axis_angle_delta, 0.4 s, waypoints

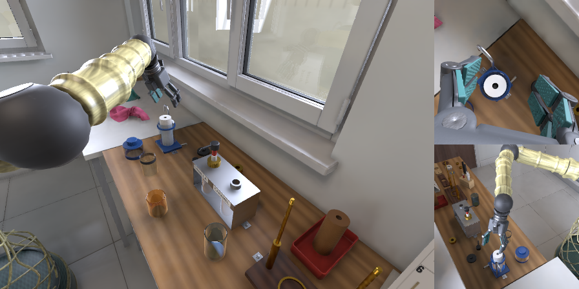R 835 -325 231, 43 9 -90, 22 -98 1, 85. Camera 298 -979 572, 67 48 -56, 61 -79 4

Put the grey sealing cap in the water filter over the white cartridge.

position: 3.4 -13.1 -8.8; rotation: 0.01 0.09 -1.00 26.2
